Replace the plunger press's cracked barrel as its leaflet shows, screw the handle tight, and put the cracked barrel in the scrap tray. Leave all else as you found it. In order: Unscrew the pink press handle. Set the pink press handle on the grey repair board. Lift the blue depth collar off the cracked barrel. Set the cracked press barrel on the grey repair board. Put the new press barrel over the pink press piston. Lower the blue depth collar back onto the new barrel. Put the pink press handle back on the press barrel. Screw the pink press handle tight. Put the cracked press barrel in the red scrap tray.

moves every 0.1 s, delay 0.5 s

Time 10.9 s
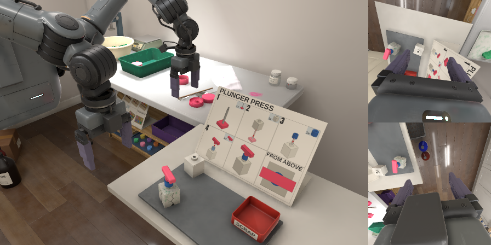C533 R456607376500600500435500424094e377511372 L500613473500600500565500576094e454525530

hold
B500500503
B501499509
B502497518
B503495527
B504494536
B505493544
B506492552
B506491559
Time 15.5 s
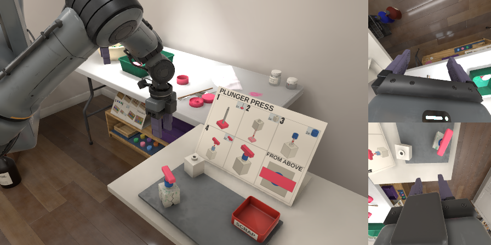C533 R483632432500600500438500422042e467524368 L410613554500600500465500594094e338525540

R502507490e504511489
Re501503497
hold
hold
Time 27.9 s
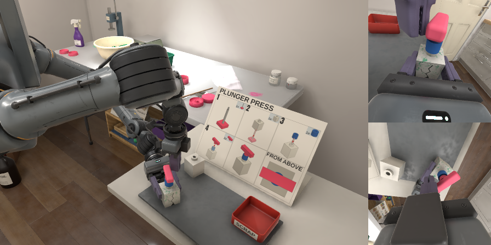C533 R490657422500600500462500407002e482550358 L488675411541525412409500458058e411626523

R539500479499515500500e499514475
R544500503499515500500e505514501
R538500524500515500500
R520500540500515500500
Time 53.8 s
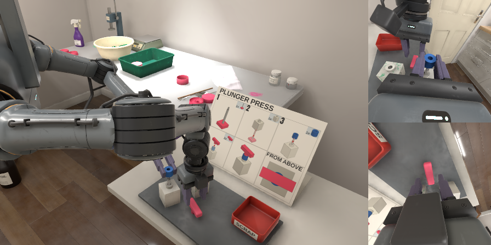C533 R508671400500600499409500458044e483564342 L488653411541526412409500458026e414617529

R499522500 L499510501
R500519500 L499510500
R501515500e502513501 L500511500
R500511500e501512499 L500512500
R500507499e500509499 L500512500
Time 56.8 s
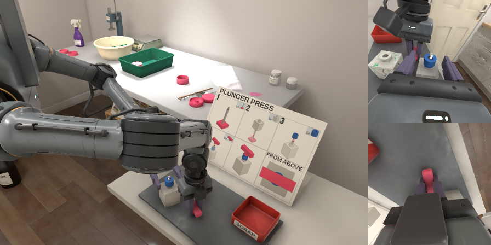C533 R508679401500600500409500459021e484569342 L488667411541526413409500457067e412623525

R465492522 L499502500500499500460
R469500519 L500500500500499500460
R476502514e501497512 L500500501500500500460
R484503510
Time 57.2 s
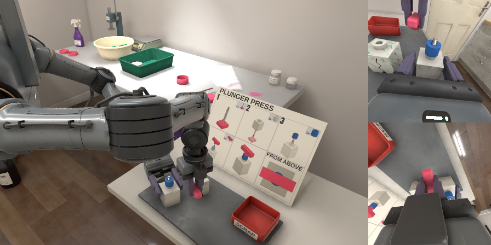C533 R506659402500600500409500458021e482561339 L488674411541525412409500458067e411625523

R490504507 L500500500500500500490
R495503504 L500500500500500500490
L500500499500500500490
R500500500
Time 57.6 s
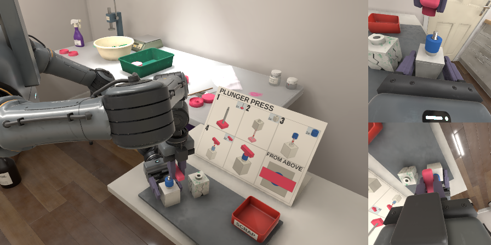C533 R492653410500600500410500457021e482557342 L488676411542525413410500457066e411626523

L500500500
hold
R500500500
hold
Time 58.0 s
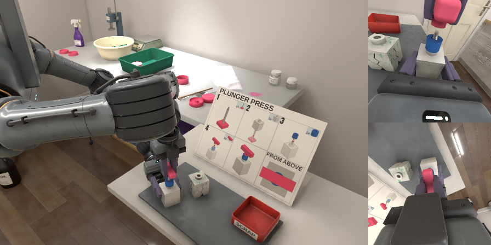C533 R487654413500600500410500457021e483557345 L488676411542526413410500457058e411627523

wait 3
R500501500
R500503500
R500506500
R500507500
R500507500
R500506500
R500504500
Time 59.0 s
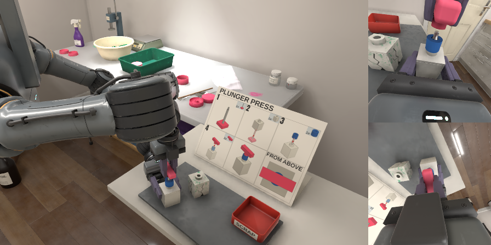C533 R487655413500600500410500457021e483557345 L488676411542526413410500457058e411627523

hold
hold
R500501500500522500500
R500501500500544500500
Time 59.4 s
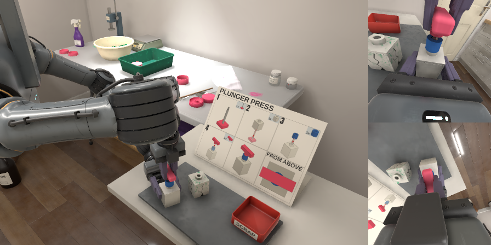C533 R487658413500600500410500457021e483559346 L488676411542526413410500457058e411627523

R500501500501551500500
R500501500500552500500e501505498
R500501500500552500500e499494502
R500501500500549500511
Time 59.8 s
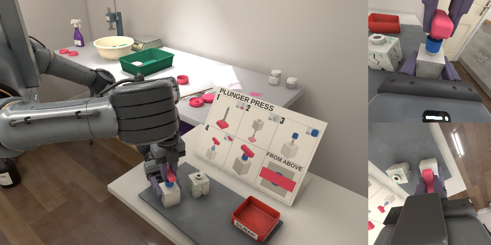C533 R487658413500600500405500470021e484560346 L488676411542526413410500457058e411627523

R500501500500530500500
R500501500500510500500
hold
hold
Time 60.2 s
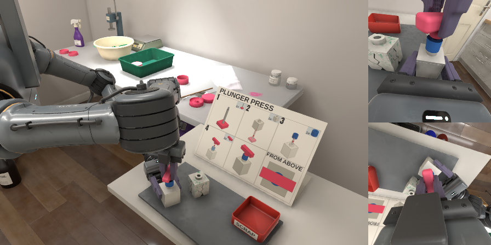C533 R487658413500600500411500546021e484561346 L488676411542526413410500457058e411627523

hold
hold
hold
R500485500e497486498
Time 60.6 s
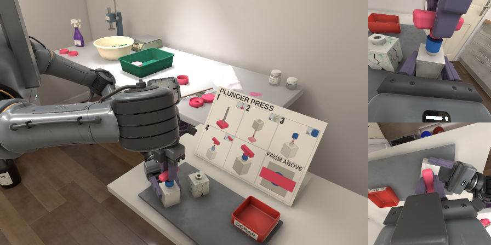C533 R487658413500600500427500568032e484562346 L488676411542526413410500457058e411627523

R501473498e493472497
R507477489e492478489
R513490481500500500474e493491482
R515500478
R512506481
R503514487
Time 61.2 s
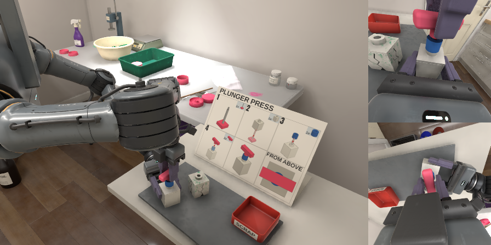C533 R487656413500600500426500568032e483560345 L488676411542526413410500457058e411627523

R492519493
R477514499500495500500
R465506504500490500500
R465501519500487500500
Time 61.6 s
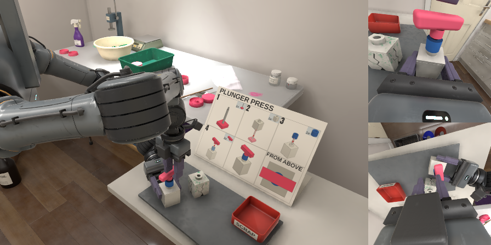C533 R493650405500600500426500568031e480555337 L488676411542526413410500457058e411627523

R472500535500485500500
R492500544500485500500e508495545
R514500542500485500500e505495542
R534500527500485500500e502496527
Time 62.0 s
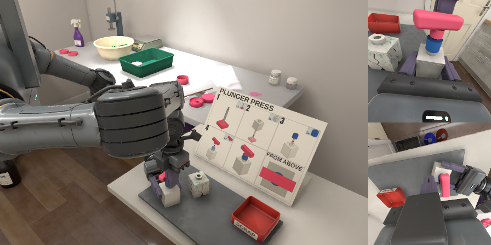C533 R486657403500600500423500564002e481558336 L488676411542526413410500457058e411627523

R544500508500485500500
R541500484501485500500
R529500465501485500500
R506500455500485500500
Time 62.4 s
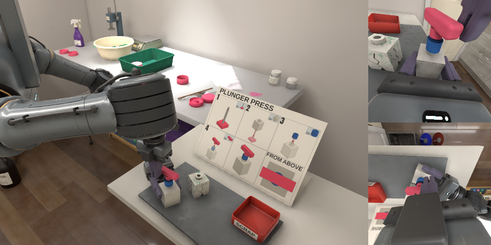C533 R479657418500600500411500545002e484556354 L488676412542525413410500457058e411627523

R484500457500485500500
R465501474500485500500
R456501494500485500500e496494493
R460501518500484500500
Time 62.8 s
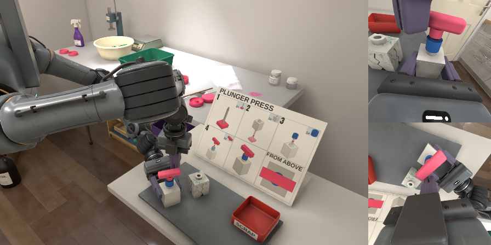C533 R496657418500600500403500523002e483555350 L488676411541526413410500457058e411626523

R473500535500485500500
R495500543500485500500
R517500542500485501500
R535500526500485501500
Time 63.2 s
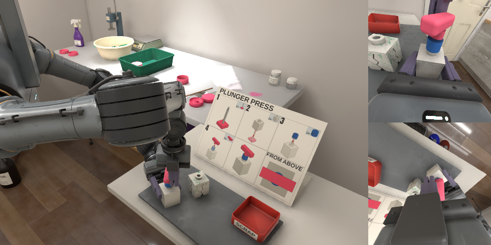C533 R487657404500600500400500500002e480554338 L488676411541525413410500457058e411627523

R544500506500485500500
R539500481500485500500
R527500463501485499500
R504500456500485499500e495502457
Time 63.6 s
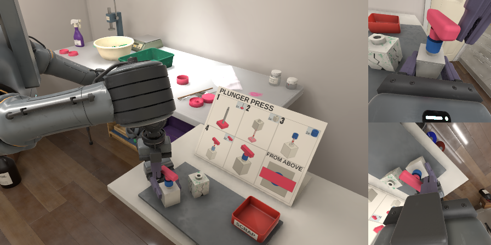C533 R478657416501600500402501480002e482553351 L488676411542525413410500457058e411627523

R481500459500485500500
R464501476500485500500
R456501496500485500500
R462500520499485500500
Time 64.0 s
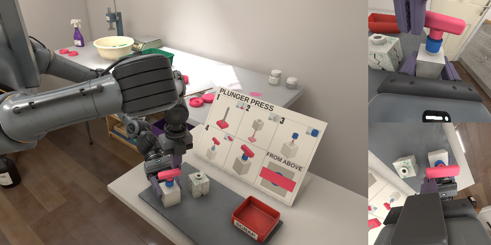C533 R494657420499600500409499458002e483553355 L488676411542526413410500457058e411627523

R475500537499485500500
R498500544500485500500
R519500540500485501500
R537500524500485501500e501498523
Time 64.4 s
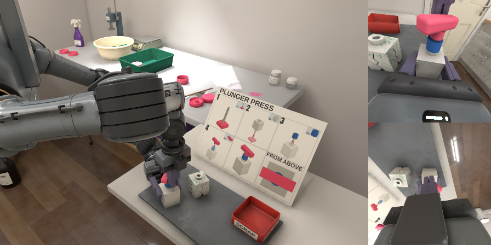C533 R486657404500600500424500436002e480553339 L488676411541525413410500457058e411626523

R544500504501485500500e499497506
R537500483501486499500
R523498472500488500500
R510487481500493500500
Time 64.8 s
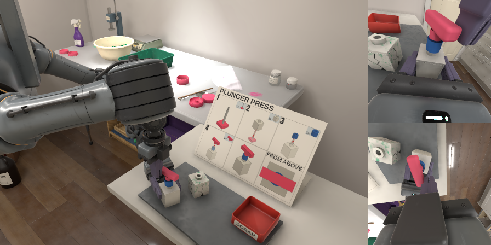C533 R480657419500600500441500420002e483552356 L488676412542525413410500457058e411626523

R499477495500498499536
R487482499
R478493495
R478500494
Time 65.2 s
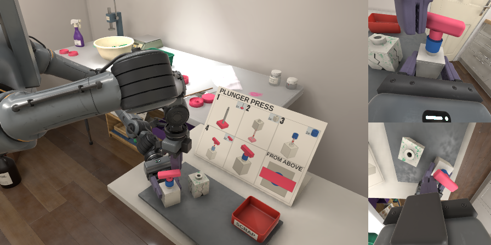C533 R496657418500600500460500409002e482551353 L488676411542526413410500457058e411627523

R483502497
R491502500
R497501500
hold
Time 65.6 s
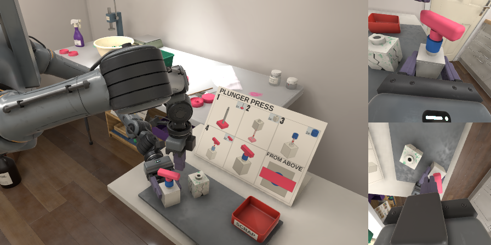C533 R493650414501600500463500407009e480547349 L488676411542526413410500457058e411627523

hold
R499510500500499501500
R499519500
R500519500
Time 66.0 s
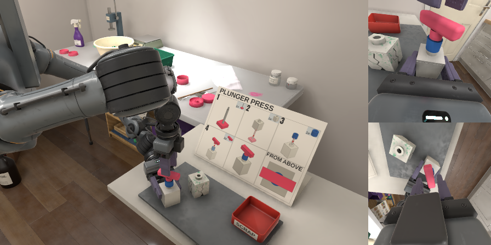C533 R487651413501600500463500407038e480547348 L488676411542526413410500457058e411627523

R500514500
R500508500
hold
hold
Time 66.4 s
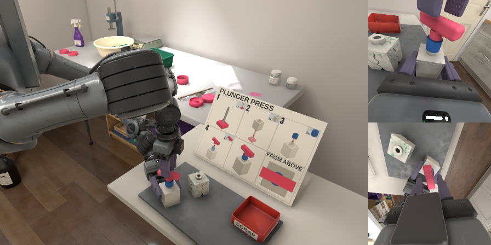C533 R487655413500600500464500407038e481550349 L488676411542526413410500457058e411627523

R500500500500500500462
hold
hold
hold
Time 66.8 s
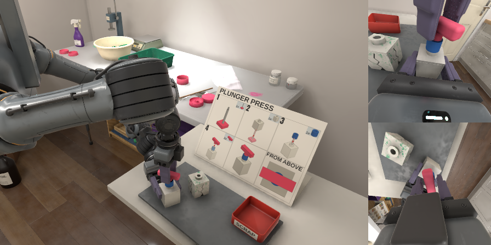C533 R487659413500600500464500407038e482552350 L488676411542526413410500457058e411627523

hold
hold
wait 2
R500500500500520500500e500500499
R500500500500540500500
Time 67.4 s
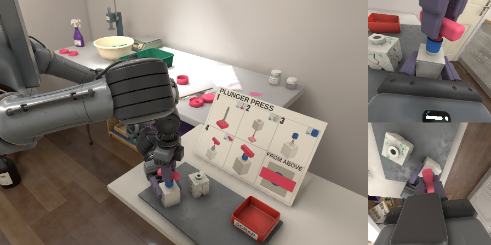C533 R487659413500600500464500407021e482552350 L488676411542526413410500457058e411627523

R500500500500547500500
R500500500500545500500
R500500500500533500500
R500500500500520500500
R500500500500513500500
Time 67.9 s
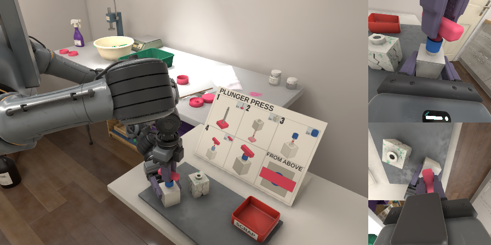C533 R487659413500600500445500416021e482552349 L488676411542526413410500457058e411627523

R500500500500510500500
hold
hold
R500500500500503500519 L501500500500497500516
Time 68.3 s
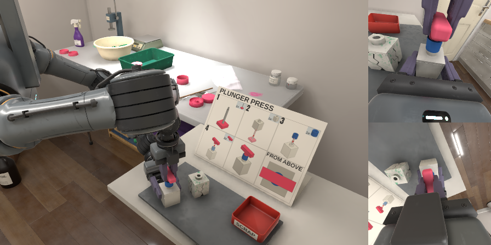C533 R487659413500600500408500461021e483556348 L488676411541526412409500458058e411626523

hold
hold
hold
hold
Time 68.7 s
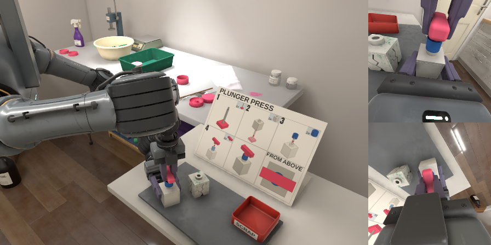C533 R487659413500600500406500467021e483556347 L488676411539526412409500459058e412626523

hold
hold
hold
R500484500 L496499510
R503470501500500500538e494482497 L490497521
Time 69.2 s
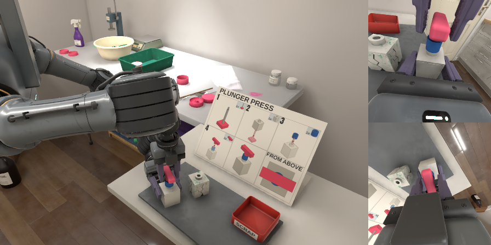C533 R487659413500600500405500468040e483556347 L488675411541526412409500458069e411626523

R514473507500499500500e495482504 L486492531
R527483512500498500500 L483487536
R541494518500495500500 L484480534
R549504521500492500500 L487474527
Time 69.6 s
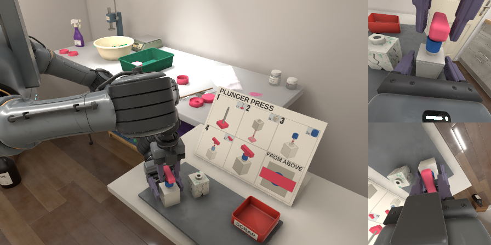C533 R487656413500600500405500469040e482555347 L487675413542526413410500457074e410626524

R541517517499493500500 L492475519
R526527511500495499500 L494482514
R513528506 L495490507e497489508
R505523502 Le501494503
